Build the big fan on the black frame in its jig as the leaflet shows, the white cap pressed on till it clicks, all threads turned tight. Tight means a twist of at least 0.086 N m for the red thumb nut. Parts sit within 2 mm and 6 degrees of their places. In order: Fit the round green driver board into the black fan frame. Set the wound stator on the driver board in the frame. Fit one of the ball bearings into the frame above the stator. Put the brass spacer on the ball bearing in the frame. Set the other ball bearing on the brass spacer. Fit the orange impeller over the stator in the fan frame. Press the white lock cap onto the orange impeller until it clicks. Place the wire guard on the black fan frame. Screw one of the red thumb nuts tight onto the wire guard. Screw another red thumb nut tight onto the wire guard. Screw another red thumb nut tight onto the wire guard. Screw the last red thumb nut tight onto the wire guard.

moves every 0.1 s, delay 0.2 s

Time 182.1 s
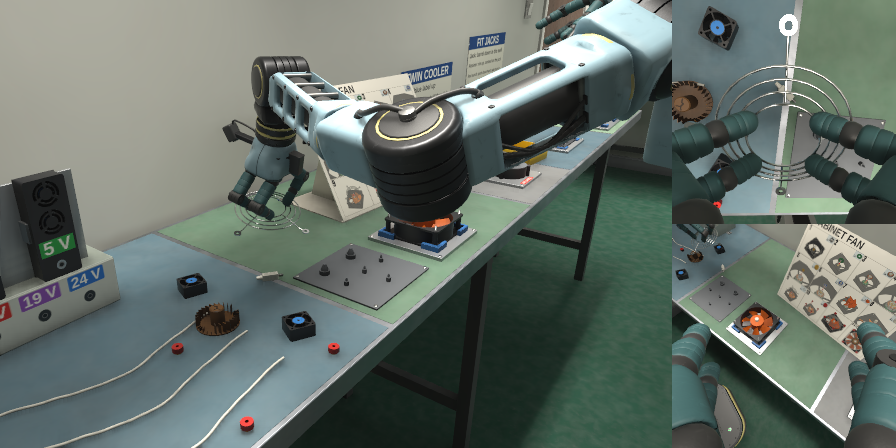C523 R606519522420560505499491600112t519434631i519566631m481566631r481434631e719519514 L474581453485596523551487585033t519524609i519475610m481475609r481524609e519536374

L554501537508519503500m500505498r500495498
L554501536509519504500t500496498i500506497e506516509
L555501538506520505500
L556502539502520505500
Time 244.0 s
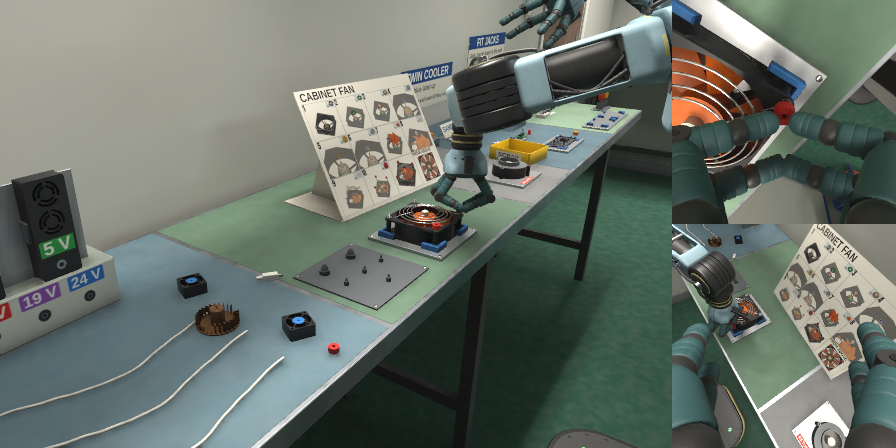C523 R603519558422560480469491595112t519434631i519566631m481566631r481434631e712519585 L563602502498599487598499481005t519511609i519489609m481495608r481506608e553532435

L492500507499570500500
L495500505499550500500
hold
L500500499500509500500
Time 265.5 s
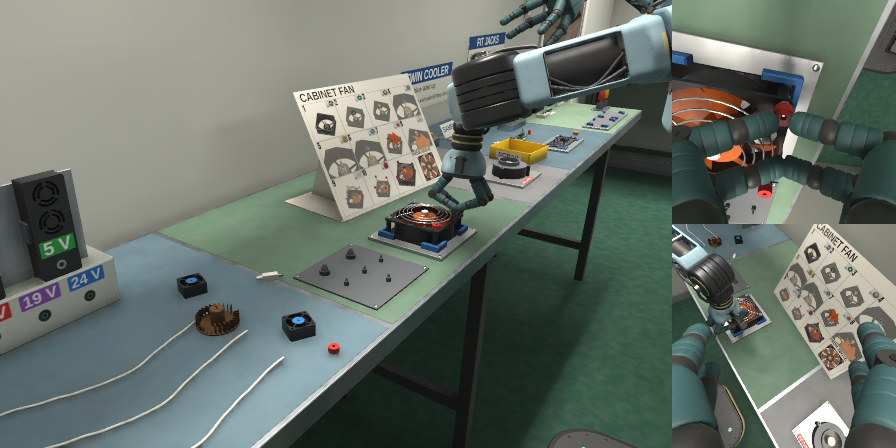C523 R603519558422560480469491595112t519434631i519566631m481566631r481434631e712520585 L561603503493599489584500446005t519510609i519489609m481495607r481505607e552530436

hold
L500500499500502500500
hold
hold
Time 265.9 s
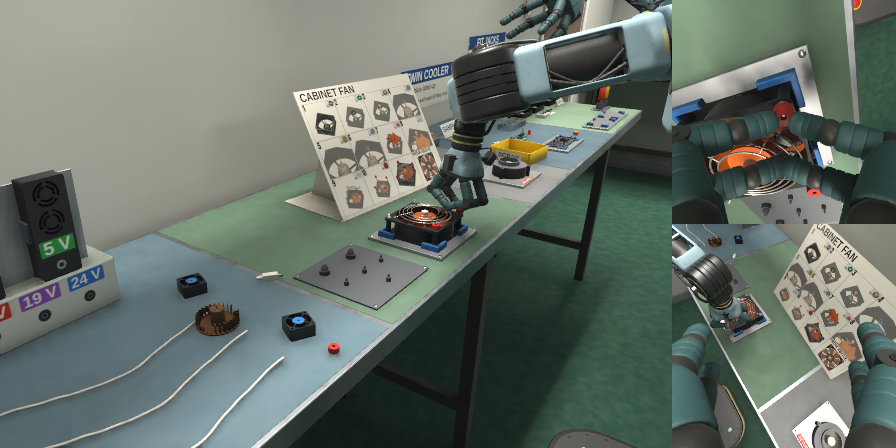C523 R603519558422560480469491595112t519434631i519566631m481566631r481434631e712520585 L559603504489599493555500417005t519510609i519489609m481495607r481505607e552528435

Lt500492494i500512491m500509493r500492493
Lt500497498i500504497m500503498r500497498
Lt500501500i500499500m500499500r500501500
Lt500504500i500496500m500497500r500503500
Lt500505500i500495500m500496500r500504500
Lt500503500i500496500m500494500r500506500
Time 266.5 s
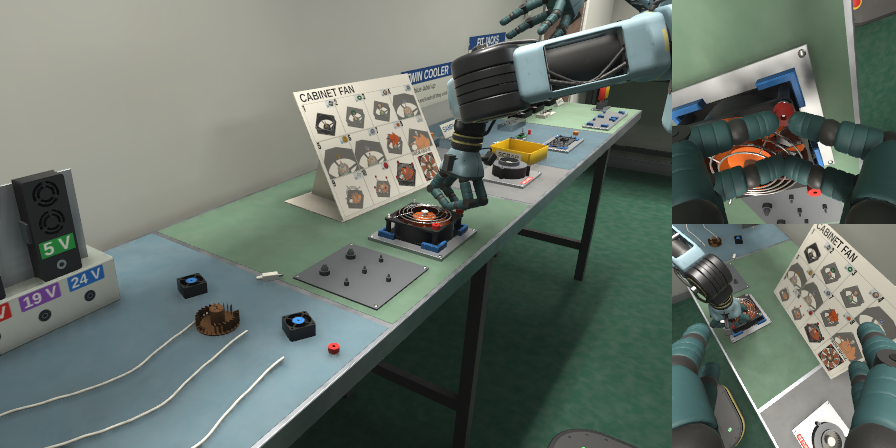C523 R603519558422560480469491595112t519434631i519566631m481566631r481434631e712520585 L559603504489599493555500417006t519510609i519489609m481494608r481506607e552528435

L501499499i500499500m500494501r500506501
Lm500495501
Lr500503501
Lm500498501r500502501
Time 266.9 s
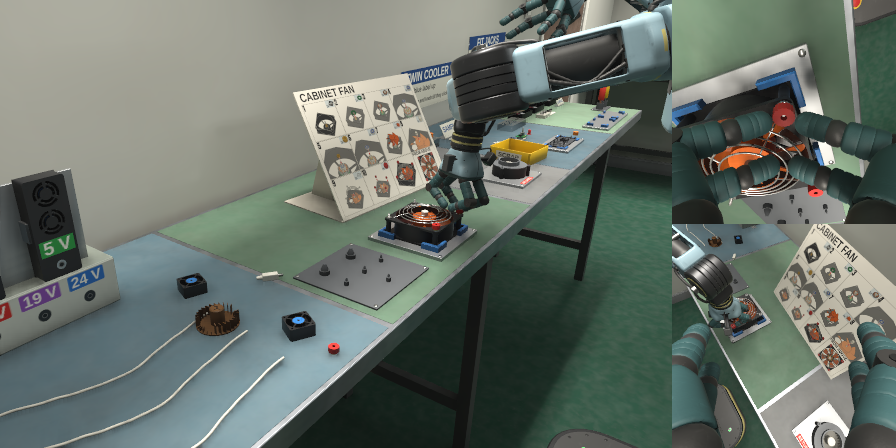C523 R603519558422560480469491595112t519434631i519566631m481566631r481434631e712520585 L559603504489599493555500416014t519515609i519485609m481488608r481512607e552528435

hold
hold
L499488498t500502500i500498500m500498500r500502500
L495477495
L482470485m500498500r500502500
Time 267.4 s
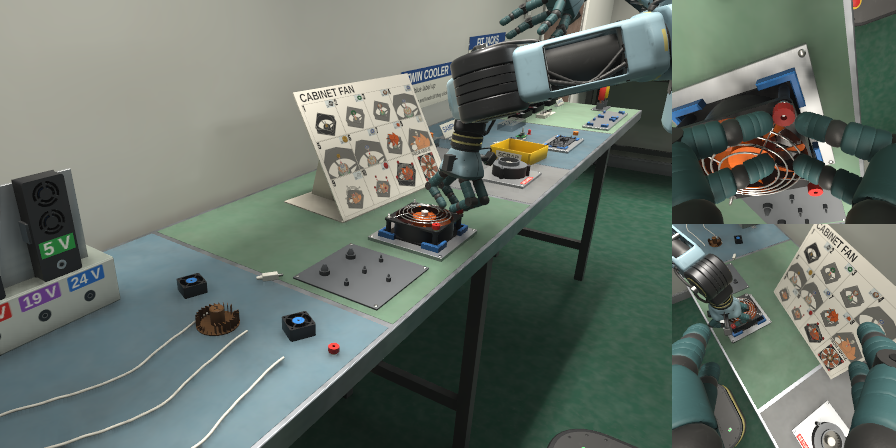C523 R603519558422560480469491595112t519434631i519566631m481566631r481434631e712520585 L559603504489599493555500416013t519515609i519485609m481485609r481515609e552528435

L468470475
L454477464
L446485458
L442493455e502488461
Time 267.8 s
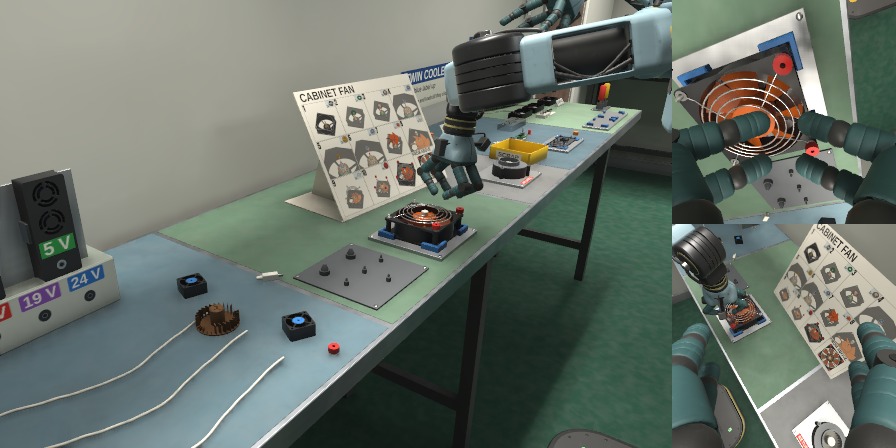C523 R603519558422560480469491595112t519434631i519566631m481566631r481434631e712520585 L552593499489599493555500416017t519517609i519483609m481483609r481517609e550524430

L441497455499500501500e503488467
L443499454e505492469
L445500452499498501500e506496472
L450499450500490501500e507497473
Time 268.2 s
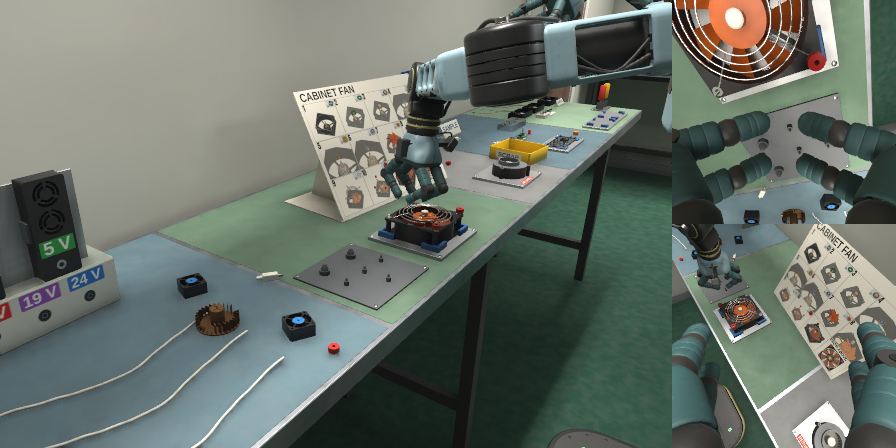C523 R603519558422560480469491595112t519434631i519566631m481566631r481434631e712519585 L532591484489599493555500416017t519517609i519483609m481483609r481517609e550519416

L457500450500479500500e506497479
L467499457500464500500
L475499464499452500500
L482499470499445501500
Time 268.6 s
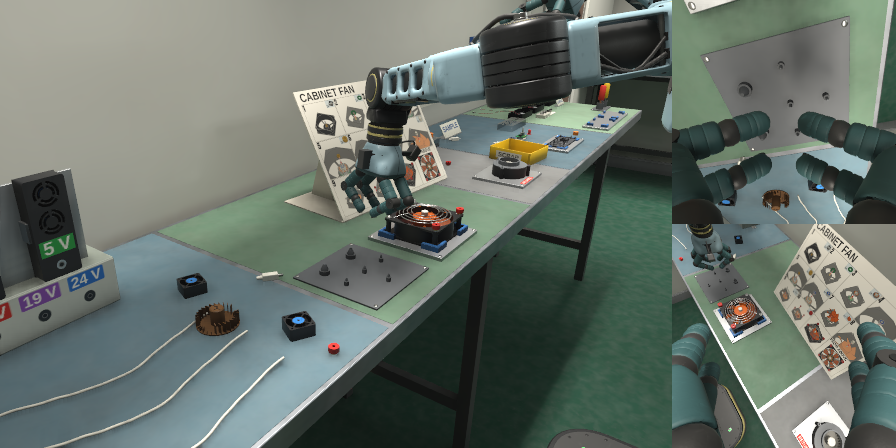C523 R603519558422560480469491595112t519434631i519566631m481566631r481434631e712519585 L515591467491599491567500426017t519517609i519483609m481483609r481517609e553518406

L486500472499442501500
L488500472499442501500
L489500471499442500500
L490499470500442500500
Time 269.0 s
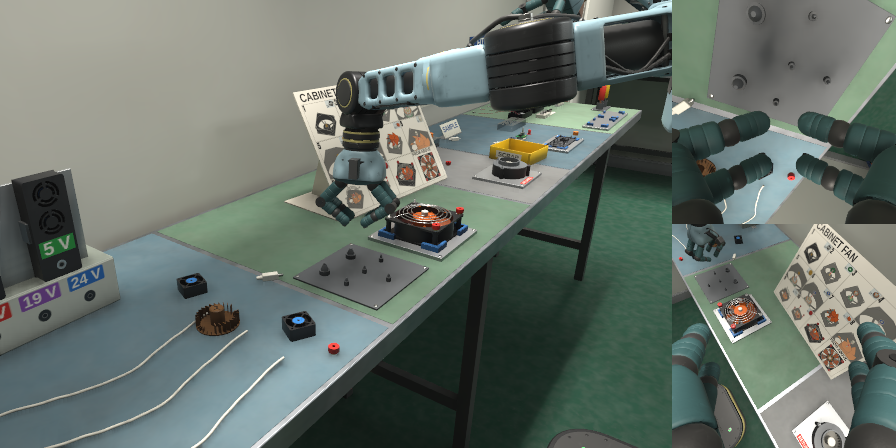C523 R603519558422560480469491595112t519434631i519566631m481566631r481434631e712519585 L508591457498599487598500482017t519517609i519483609m481483609r481517609e553518404

L491499470500441500500
L492499470500441500500
L494500469499441500500
L495500469499442500500
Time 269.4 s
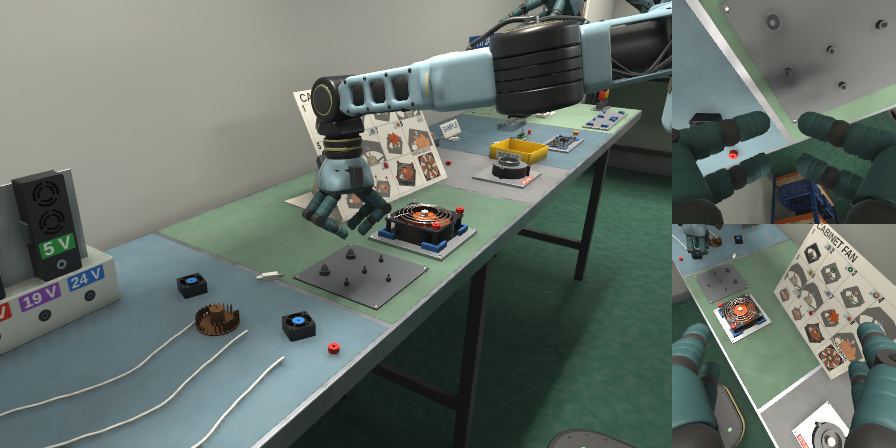C523 R603519558422560480469491595112t519434631i519566631m481566631r481434631e712519585 L504591446508599489587499550017t519517609i519483609m481483609r481517609e554519402

L496500468499442500500
L497500469500441501500
L497501469500441501500e508495483
L498503469500441500500
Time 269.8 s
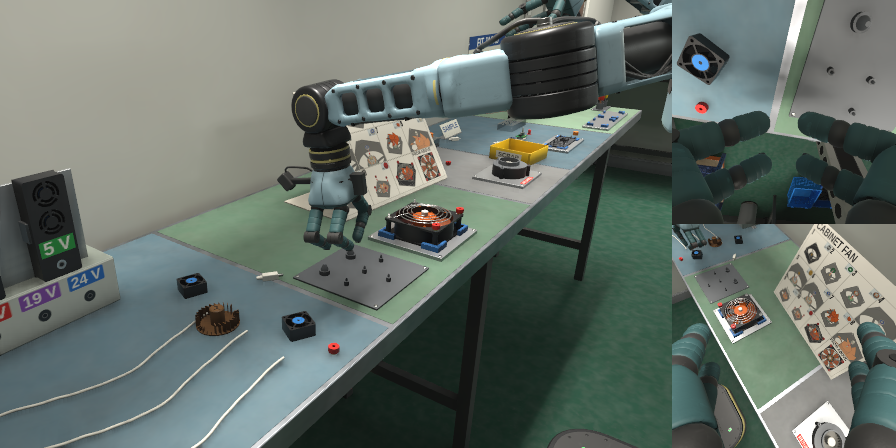C523 R603519558422560480469491595112t519434631i519566631m481566631r481434631e712519585 L502591436514599496533499594017t519517609i519483609m481483609r481517609e556519397

L497505469500442500500
L498508470500442500500
L498510470500441500500
L498512472500441500500
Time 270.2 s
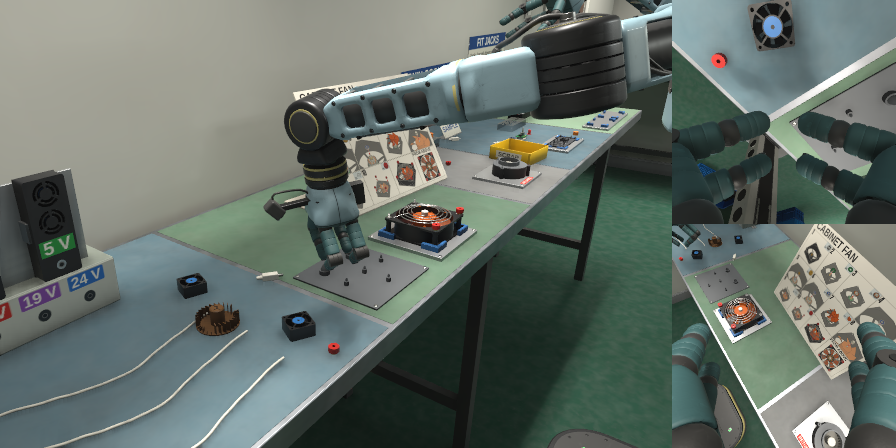C523 R603519558422560480469491595112t519434631i519566631m481566631r481434631e712519585 L501593425513599506464500593017t519517609i519483609m481483609r481517609e560517391

L498516474500442500500
L499521477500445500500
L499526481499451500500
L500529486500464500500
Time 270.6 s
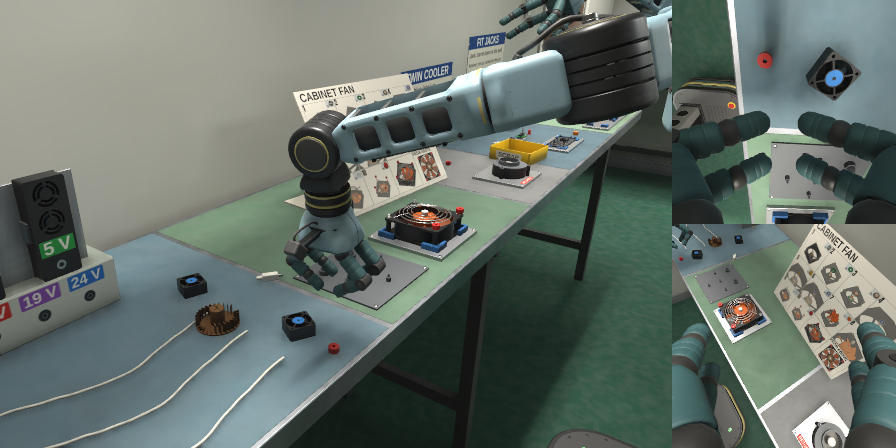C523 R603519558422560480469491595112t519434631i519566631m481566631r481434631e712519585 L499598416507599513412500547017t519517609i519483609m481483609r481517609e564517385

L500528492500479500500
L501519496500490500500
hold
hold
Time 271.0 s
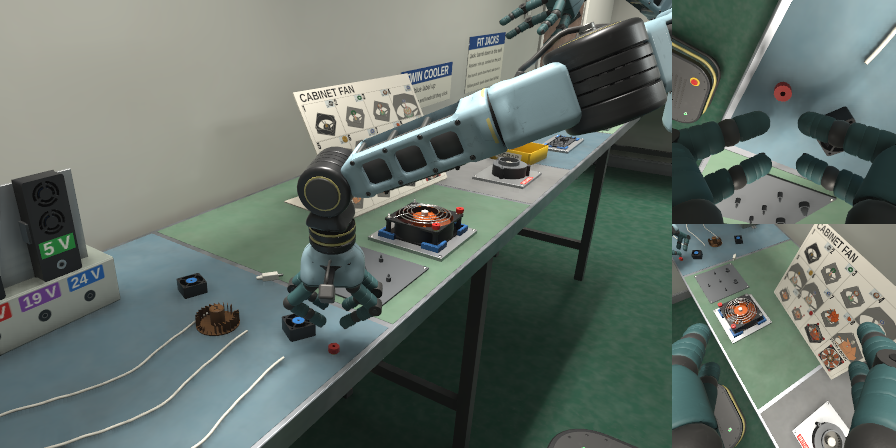C523 R603519558422560480469491595112t519434631i519566631m481566631r481434631e712519585 L499607411502599514400500509017t519517609i519483609m481483609r481517609e565519384

hold
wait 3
L501499501
hold
L502499501
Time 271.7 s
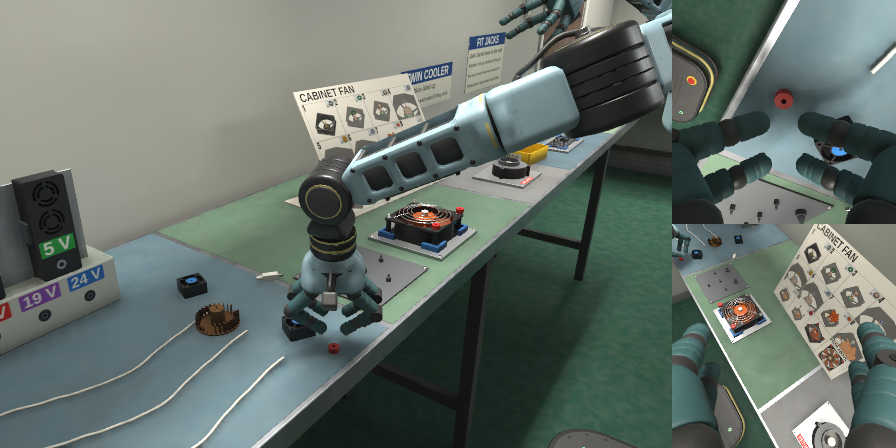C523 R603519558423560480469491595112t519434631i519566631m481566631r481434631e712519585 L499609411501599514400500507017t519517609i519483609m481483609r481517609e564520385

hold
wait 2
L501506501
L500513501
L500517501
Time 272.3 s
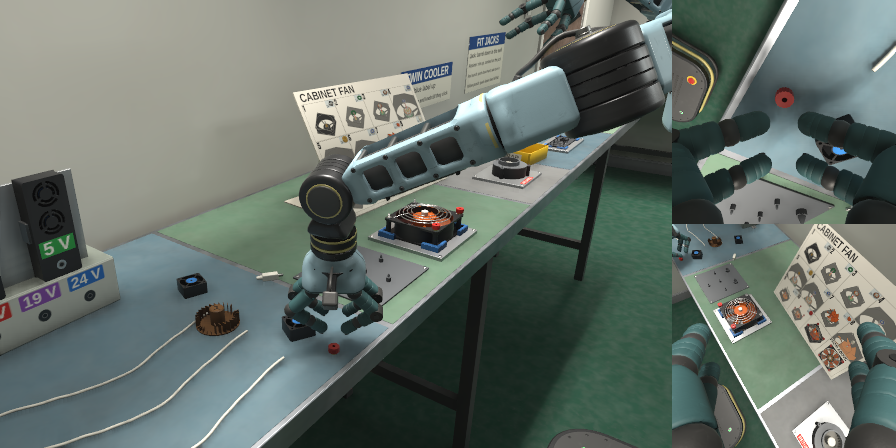C523 R603519558422560480469491595112t519434631i519566631m481566631r481434631e712519585 L499609411501599514400500507017t519517609i519483609m481483609r481517609e564520385

L501516500
L501510500
hold
hold
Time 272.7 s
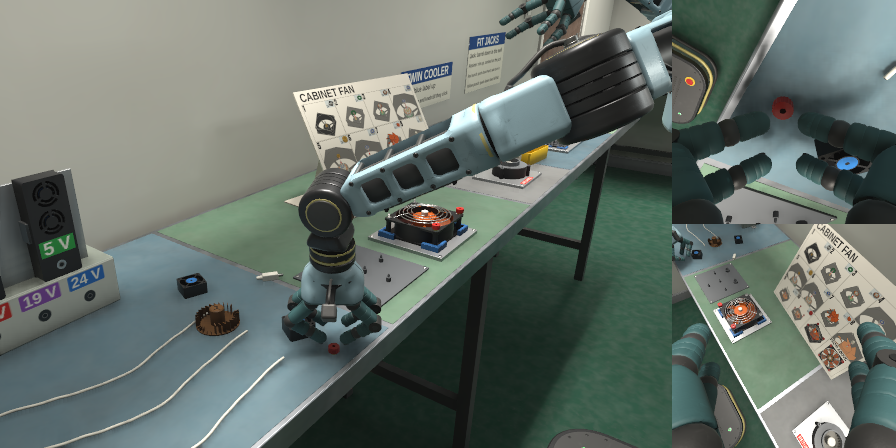C523 R603519558423560480469491595112t519434631i519566631m481566631r481434631e712519585 L499614412502599514400501507017t519517609i519483609m481483609r481517609e563522387

hold
hold
Lt500496500i500505500m500505500r500495500
L501499500500499501500
Lt500495500i500505500m500505500
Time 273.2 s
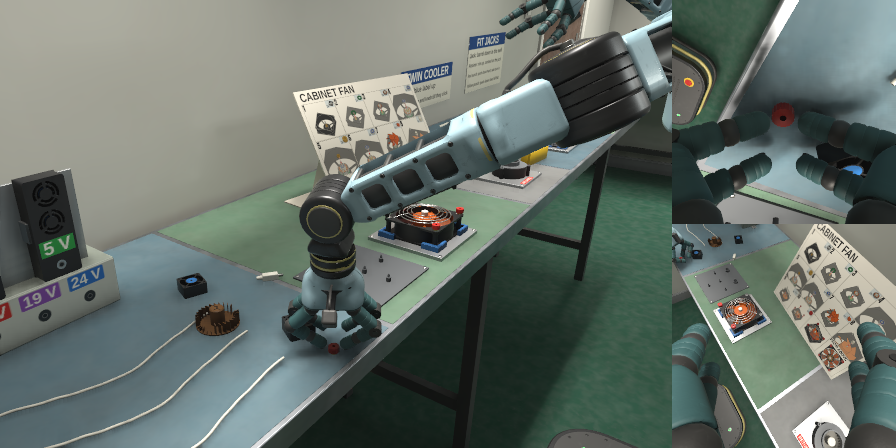C523 R603519558423560480469491595112t519434631i519566631m481566631r481434631e712519585 L499615412501599514400500507017t519516609i519483609m481483609r481517609e563523387

L502499500500498500500t500495500i500505500m500505500r500495500
Lt500501500i500499500m500505500r500495500
L501500500500498500500i500499500m500505500r500495500
Lm500505500r500495500
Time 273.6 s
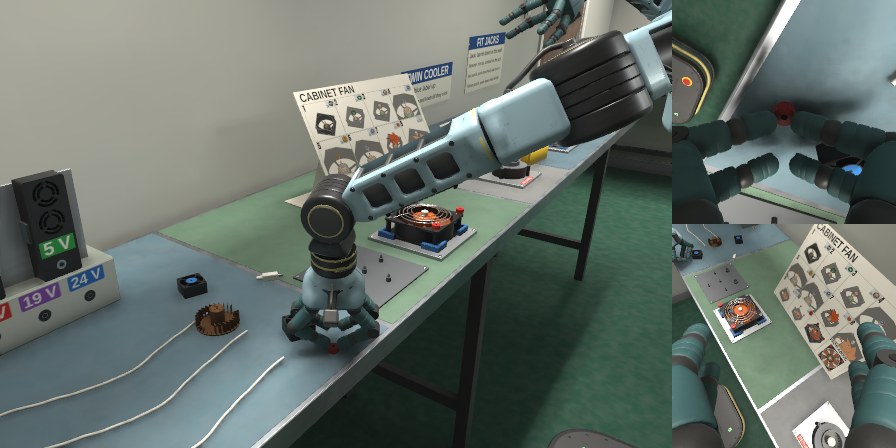C523 R603519558422560480469491595112t519434631i519566631m481566631r481434631e712519585 L499615412501599514400500505007t519511609i519488609m481489609r481511609e563522387

Lm500504500r500495500
L501499500500499500500t500497499i500504498m500502498r500498498
Li500505497m500502497r500498497
Lt500497499m500503497r500498497
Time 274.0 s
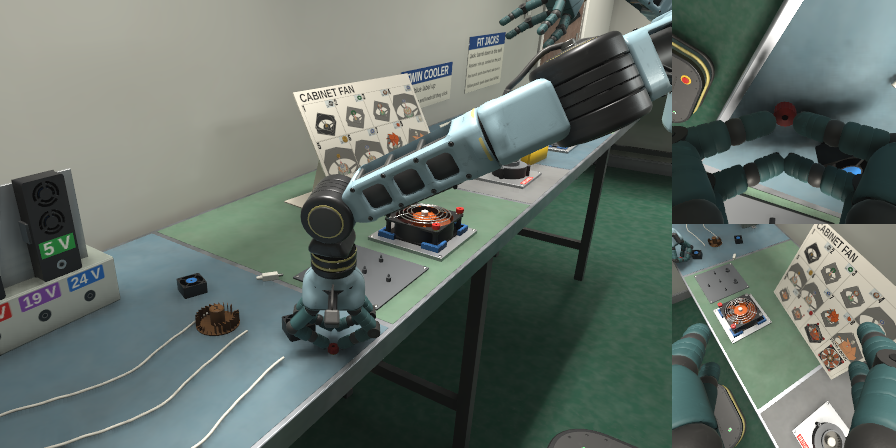C523 R603519558423560480469491595112t519434631i519566631m481566631r481434631e712519585 L499615412501599514400500504010t519514609i519487609m481493610r481507609e563522387

Lt500498499i500504498
Lt500497499m500504497r500497498
L501498500i500504498r500496498
L501489500t500497498i500505497m500505497r500496497
L501476501t500496498i500506497r500495497
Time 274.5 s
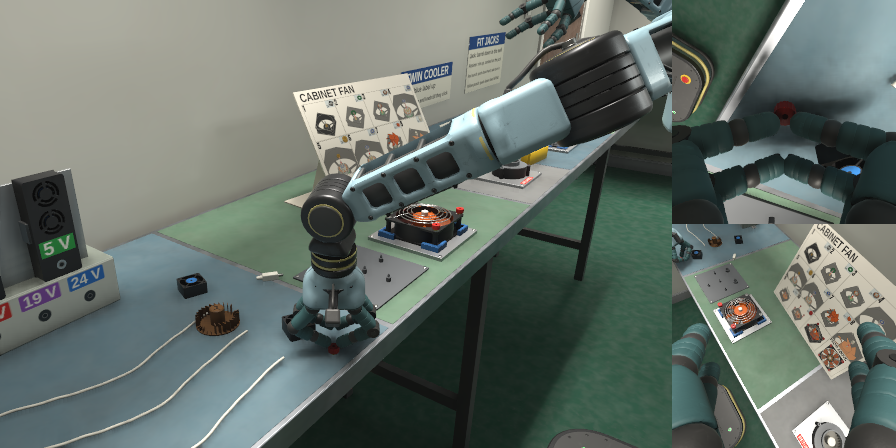C523 R603519558422560480469491595112t519434631i519566631m481566631r481434631e712519585 L499615412501599514400500503006t519511608i519489608m481494608r481506608e563522387

L502459507t500496497i500507496m500506496r500494496
L504448517
L506448534t500495497i500509494m500507495r500493495
L507456550500498500500
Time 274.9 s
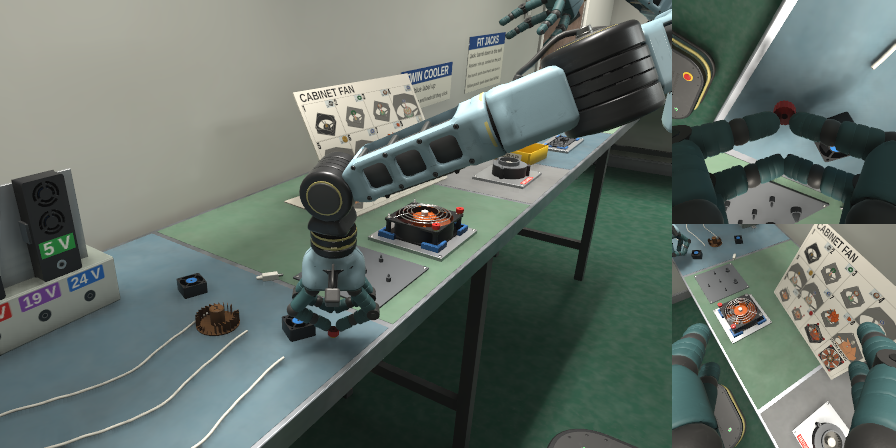C523 R602519558423560480469491595112t519434631i519566631m481566631r481434631e712519585 L499606413500599514400500503005t519511608i519489609m481494608r481506608e565519384

L509471562502490501500t500494496i500510493m500508494
L510484567504481503500
L511493565508473506500
L512497562511469508500
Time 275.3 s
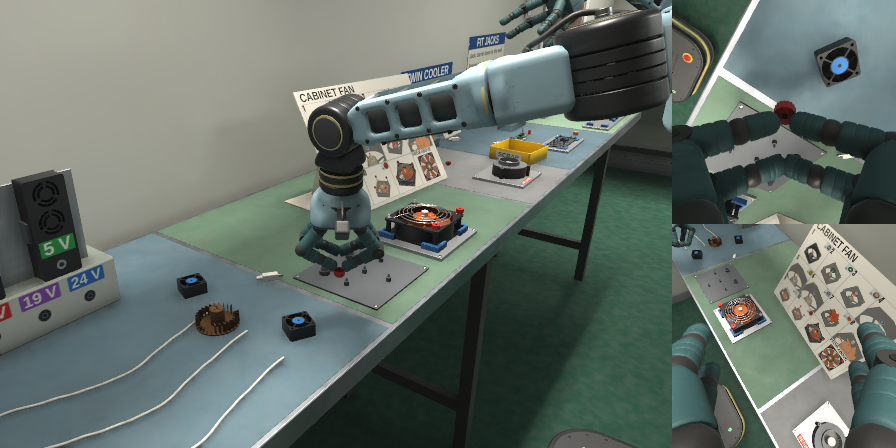C523 R603519558423560480469491595112t519434631i519566631m481566631r481434631e712519585 L501592430498599515400499497005t519511608i519489609m481495608r481506608e565516383

L514499559515467509500e497498502
L516499559516466508500e496499505
L517499561514464504500
L519499563510464499500
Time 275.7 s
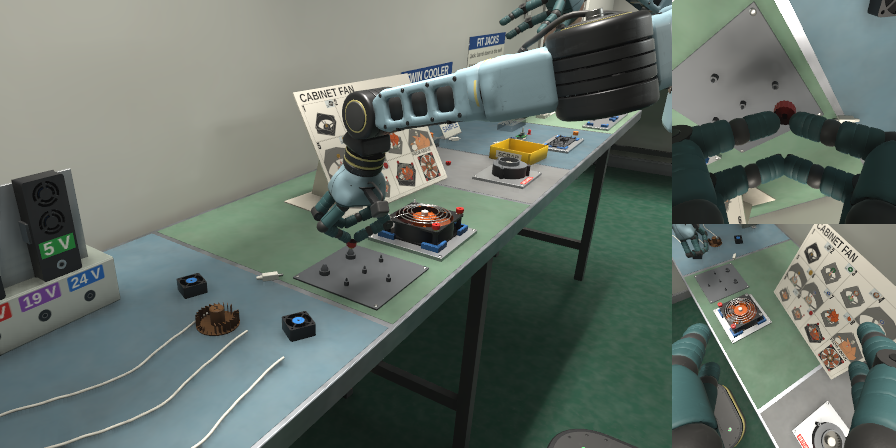C523 R603519558423560480469491595112t519434631i519566631m481566631r481434631e712519585 L505591452482596523409492460005t519511608i519489609m481495608r481506608e564516385

L519499563504464492500
L520499561499464488500
L520500559495464485500
L521501558493465485500
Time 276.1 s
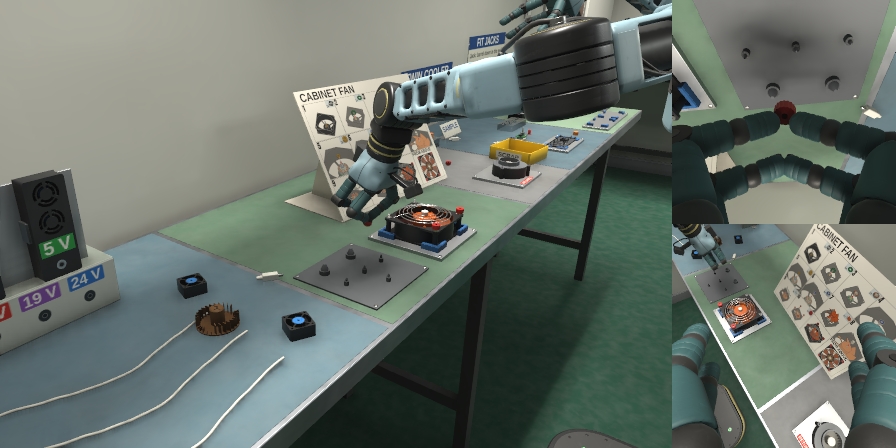C523 R603519558422560480469491595112t519434631i519566631m481566631r481434631e712519585 L510591471474593524430498429005t519511608i519490609m481495608r481506608e559518393

L522505556494469488500
L521509553495473492500
L518515542497481496500
L512518528
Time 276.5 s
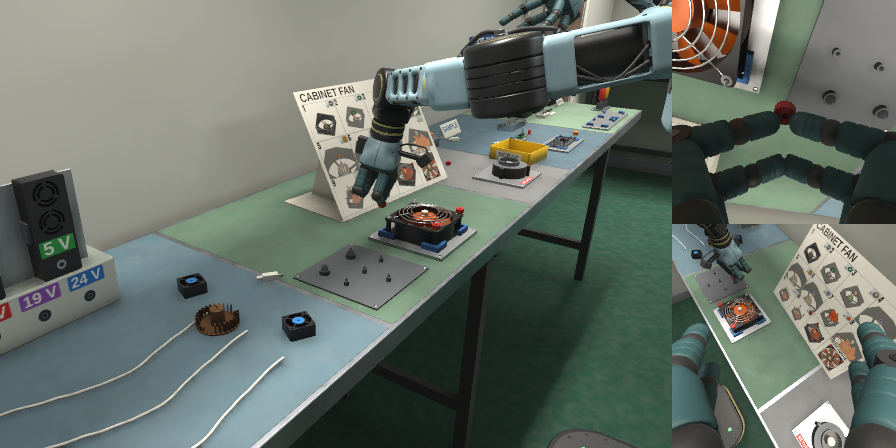C523 R603519558423560480469491595112t519434631i519566631m481566631r481434631e712519585 L518593493485599506468501405005t519511608i519490609m481495608r481506608e551523416

L507514513500496500500
L503507504
L501502500
hold
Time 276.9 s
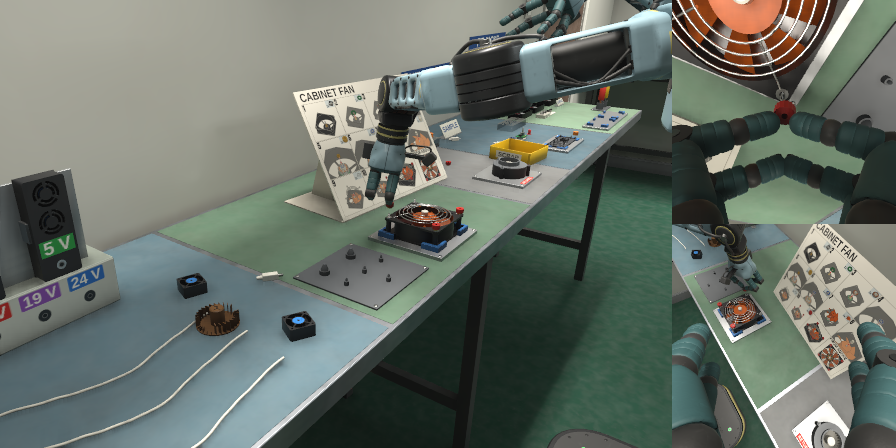C523 R603519558422560480469491595112t519434631i519566631m481566631r481434631e712519585 L522598503487599502481499402005t519511608i519490609m481495608r481506608e551526430

hold
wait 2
L500499498
hold
hold
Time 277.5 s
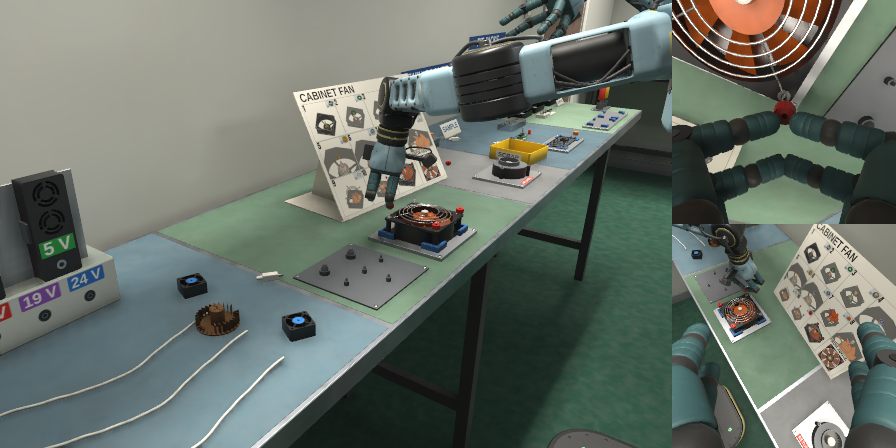C523 R603519558422560480469491595112t519434631i519566631m481566631r481434631e712519585 L522598503486599502481500402005t519511608i519490609m481495608r481506608e551527430

hold
L501500499
L500501499501500500500
L500505499
L500508499
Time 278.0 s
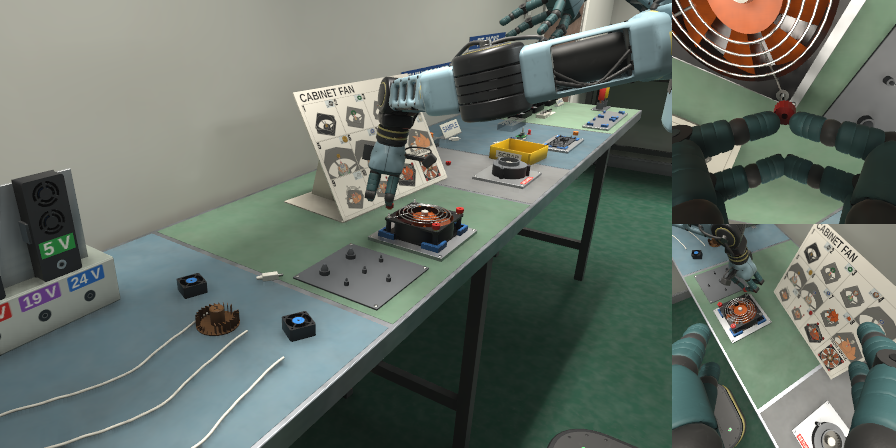C523 R603519558422560480469491595112t519434631i519566631m481566631r481434631e712519585 L522598503486599502481500402005t519511608i519490609m481495608r481506608e551527430

L501510500
L501510500500504500500
L503507503500524500500e500499501
L504504506500548500500e499497500
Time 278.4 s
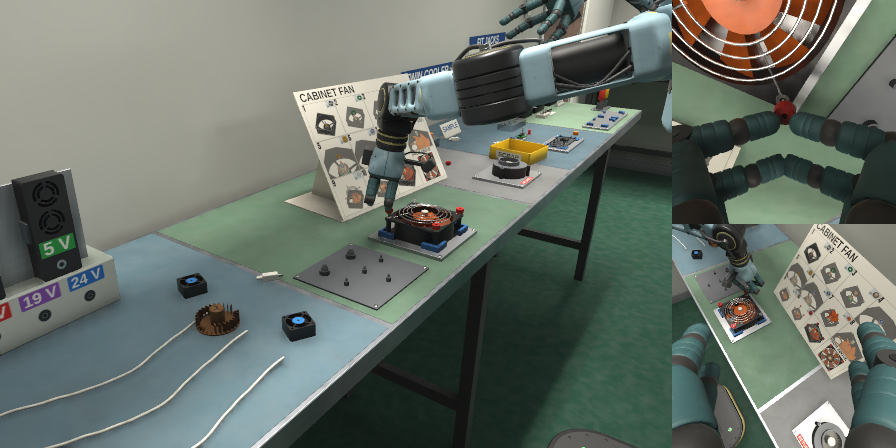C523 R603519558422560480469491595112t519434631i519566631m481566631r481434631e712519585 L521601503486599503481501402005t519511608i519490609m481495608r481506608e551528430

L507501508500565500500
L509501508500572501500
L511501506500574501500
L512501503500575501500
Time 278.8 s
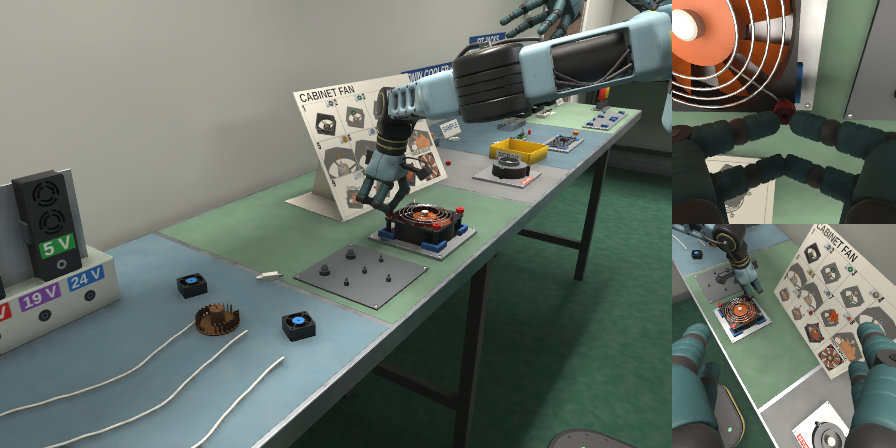C523 R603519558422560480469491595112t519434631i519566631m481566631r481434631e712519585 L523602506490599509432500427005t519511609i519490609m481495608r481506608e551527430

L512501501500575500500
L512501498500575500500
L511501495501575500500
L511501493501575500500t500494497i500510492r500492495
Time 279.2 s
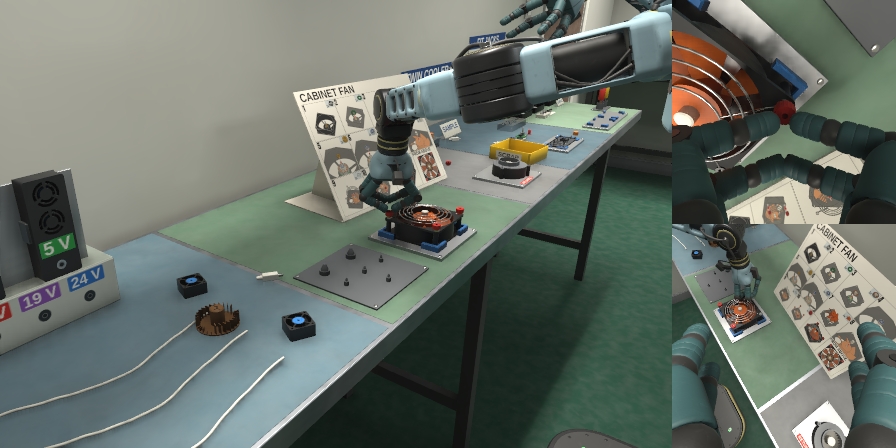C523 R603519558422560480469491595112t519434631i519566631m481566631r481434631e712520585 L527602507501599513400500507005t519511609i519490609m481495608r481506608e551527430

L509501491500575500500
L507501489500575500500
L504501488500575500500
L502501487500575500500
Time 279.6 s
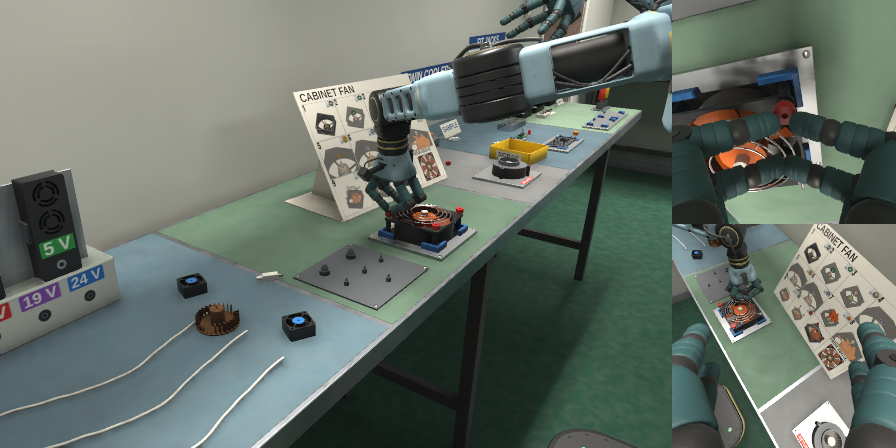C523 R603519558422560480469491595112t519434631i519566631m481566631r481434631e712520585 L531603505511599508443500582005t519511609i519489609m481495608r481506608e551528431

L499501487500575500500e500495509
L497501488500575500500
L494501489499575500500
L492501491499575500500
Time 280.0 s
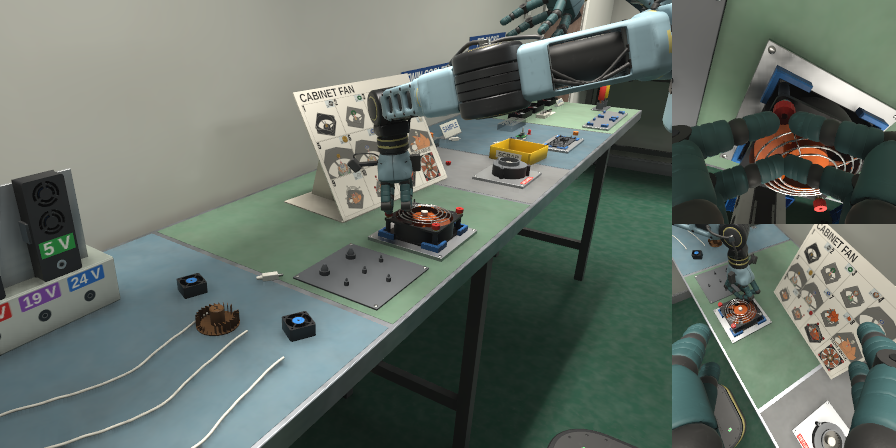C523 R603519558422560480469491595112t519434631i519566631m481566631r481434631e712520585 L532603500513599497528499596005t519511609i519489609m481495608r481506608e551527433

L490501493499575500500
L489501495500574500500
L488501498500575500500
L488501501499575501500
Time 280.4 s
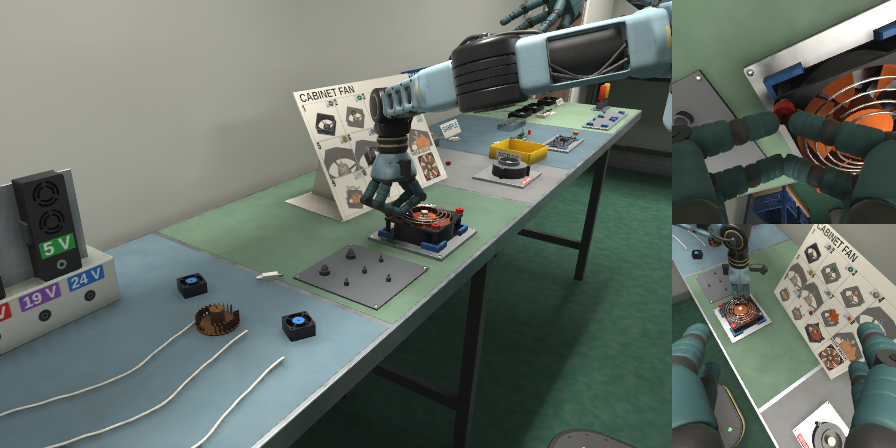C523 R603519558422560480469491595112t519434631i519566631m481566631r481434631e712519585 L529603497505599488592500538005t519511609i519489609m481495608r481506608e551525435

L489501504499575501500
L491501506499571501500
L494501505499550501500
hold
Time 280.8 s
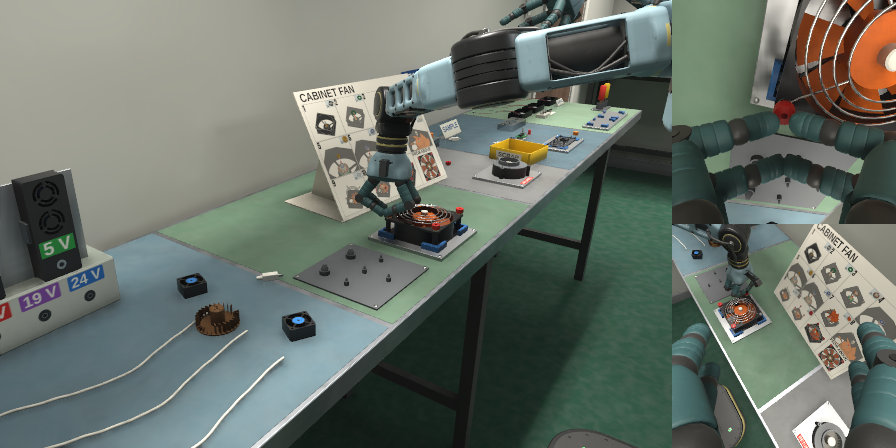C523 R603519558422560480469491595112t519434631i519566631m481566631r481434631e712519585 L524603497494599489588500452005t519511609i519489609m481495608r481506608e551524435

L500501500500509500500
hold
hold
hold
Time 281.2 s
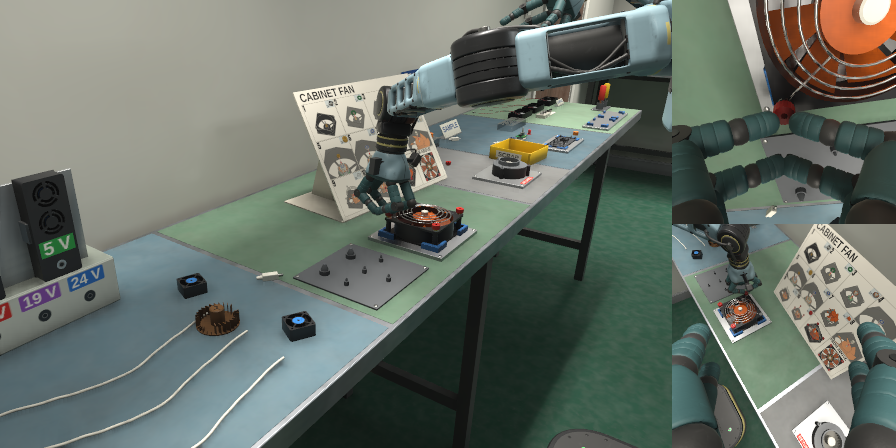C523 R603519558422560480469491595112t519434631i519566631m481566631r481434631e712519585 L523603498490599491567500426005t519511609i519489609m481495608r481506608e550523434

L501502499500499501500t500496498i500508494m500506496r500494496
L502502499500498501500t500499499i500503498m500502498r500498498
Lt500501500i500499500m500499500r500501500
L503502499499494500500t500504500i500497500m500497500r500503500
L505501497499474500500t500505501i500495501m500496500r500504500
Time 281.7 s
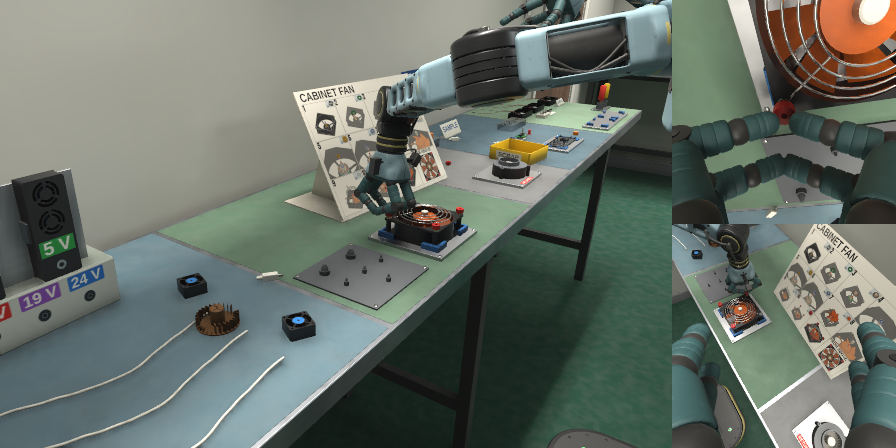C523 R603519558422560480469491595112t519434631i519566631m481566631r481434631e712519585 L523603498490599492567501426005t519511609i519489609m481494608r481506608e550523434

L508501496500451500500i500495501
L511500496500434500500t500501500
L512500496500428500500m500496500r500504500e501503505
L512500498500427499500i500501500m500495500r500504500e501502504
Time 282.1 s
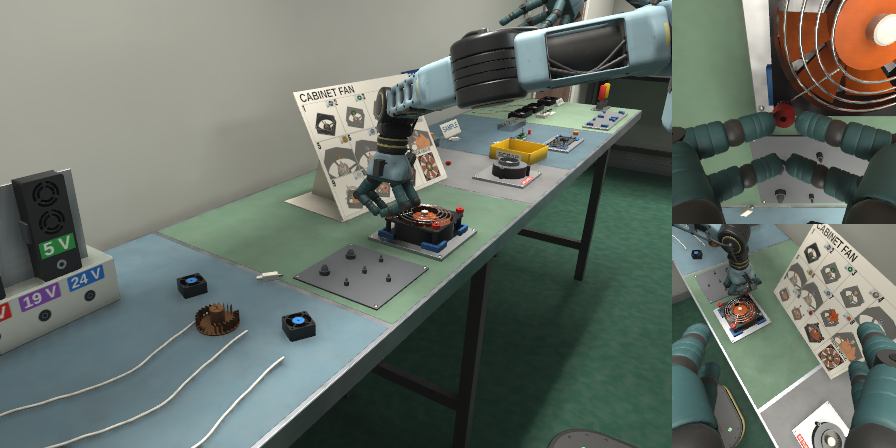C523 R603519558422560480469491595112t519434631i519566631m481566631r481434631e712519585 L524603498493599489584500446013t519515609i519486608m481491609r481510608e551524435

L511499501500427500500i500501500r500504500
L511499504500427500500
L510499506500426500500
L508500508500426499500
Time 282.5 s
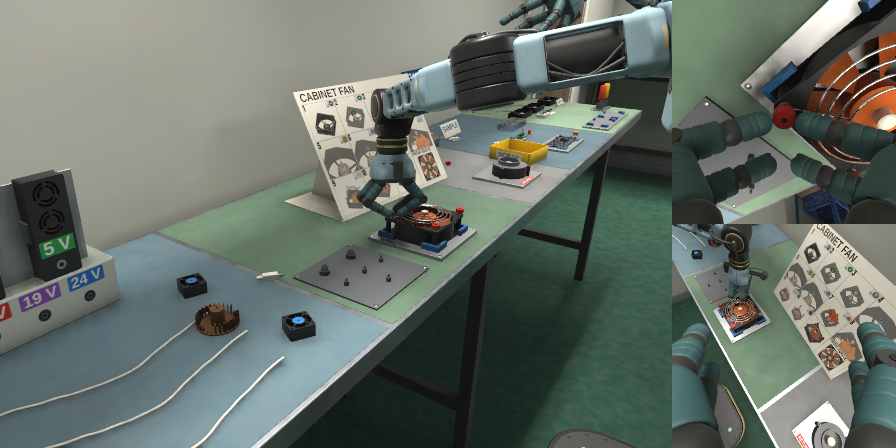C523 R603519558422560480469491595112t519434631i519566631m481566631r481434631e712519585 L528603497504599487596500530014t519515609i519485609m481486609r481513608e551525436

L506500509500426499500
L503500510500427500500
L501499510500427500500
L499499510501427500500
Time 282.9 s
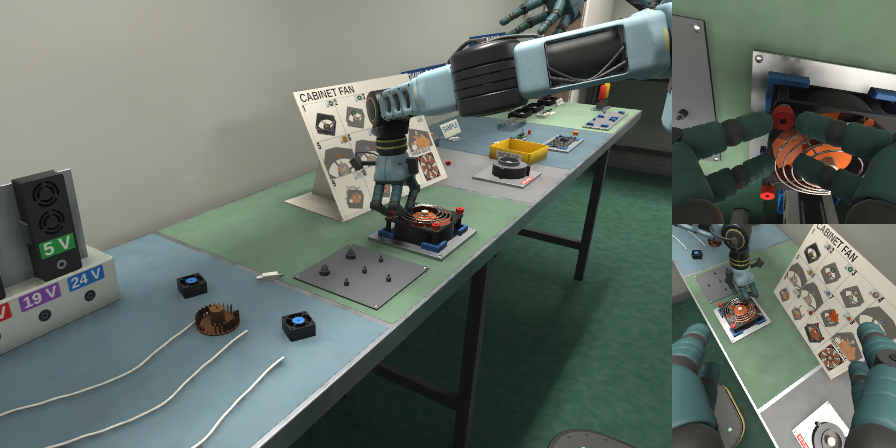C523 R603519558422560480469491595112t519434631i519566631m481566631r481434631e712519585 L531603500513599495537500593014t519515609i519485609m481485609r481515608e551527435

L497499509501427500500
L494499508501426499500
L492499507500426499500
L491500504500426499500e499498496
